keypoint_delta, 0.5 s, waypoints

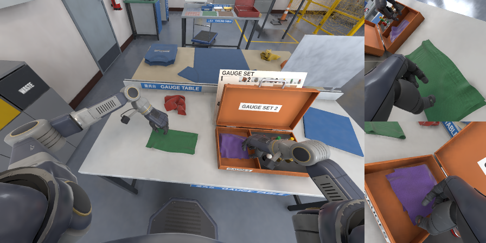R 304 554 250, 0 100 0, -46 0 89, 11, tips 15 28 124, 16 65 125, 7 44 75, -10 40 66, -22 39 60. L -110 546 358, 0 100 1, -95 -1 31, 14, tips 15 -26 125, 15 -67 125, 7 -43 74, -10 -40 66, -21 -39 59. Base. Head 5 52. Camera 606, 0 79 61, 100 0 0

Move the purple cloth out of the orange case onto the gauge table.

R521514506484501491515501507t500499500i500500500r500501500l500500500 L474533500495500496506500501t500499500i500500499m500500500r500500500l500500500 B500500500
